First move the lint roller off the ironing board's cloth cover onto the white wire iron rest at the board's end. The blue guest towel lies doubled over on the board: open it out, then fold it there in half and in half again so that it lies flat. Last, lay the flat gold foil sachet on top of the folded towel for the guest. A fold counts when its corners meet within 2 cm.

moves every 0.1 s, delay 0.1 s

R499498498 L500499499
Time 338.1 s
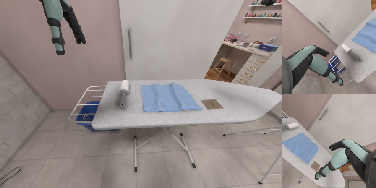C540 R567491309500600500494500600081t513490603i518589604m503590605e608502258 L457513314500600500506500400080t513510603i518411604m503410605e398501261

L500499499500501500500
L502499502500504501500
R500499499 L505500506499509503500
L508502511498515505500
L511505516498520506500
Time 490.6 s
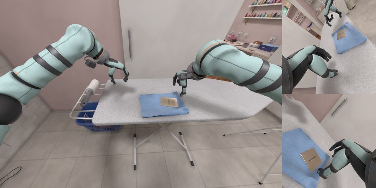C540 R547560338500600501486499599049t513498603i512581604m505537562e611538276 L472557346500600501413500451044t512489604i518432605m503432605e406542285

R544476493499498500500t500499502i500500501 L481481485499490500500t500501500i500499500m500499500
R545479493499498500500t500497501i500504500 L482483486499490500500t500506500i500494500m500494500
R546480493499498499500t499499500i500501500 L483485486500490500500t500501500i500499500m500499500
R542482493500498499500t500495499i501505499 L484486487500492500500t500507500i500494500m500493500
R536485493500498500500t500498500i500501500 L486487489500493500500t500502500i500499500m500498500
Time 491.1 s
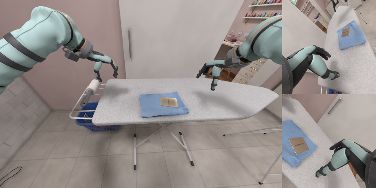C540 R571550335500600500481500598055t513493604i512586605m505537562e622533260 L462549339500600500424500435054t512494604i518427605m503427605e396536279

R526489495t500496499i500503499 L490491492500495500500t500506500i500494500m500494500
R516493497 L494495495500497500500t500510500i500490500m500490500
R507496498500500499500 L497497498t501514499i500488500m500486500
L498498499
R499498499 Li500495499
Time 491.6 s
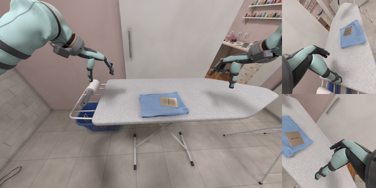C540 R579547334500600500480500598060t512490603i513588604m505537562e624531255 L459547337500600500427500431080t513509604i518413605m503412606e394535276

hold
hold
hold
hold
hold
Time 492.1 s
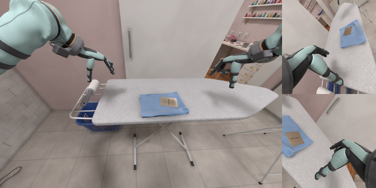C540 R579547334500600500480500598060t512490603i513588604m505537562e624531255 L459546337500600500427500431080t513510603i518411604m503411605e394535276

hold
hold
hold
hold
hold
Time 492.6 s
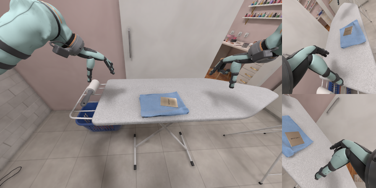C540 R579547334500600500480500598060t512490603i513588604m505537562e624531255 L459547337500600500427500431080t513510603i518411604m503411605e394535276

hold
hold
hold
hold
hold
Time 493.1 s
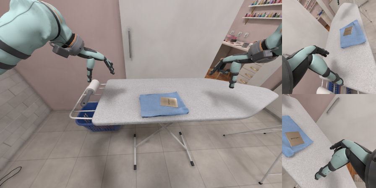C540 R579547334500600500480500598060t512490603i513588604m505537562e624531255 L459547337500600500427500431080t513510603i518411604m503411605e394535276

done
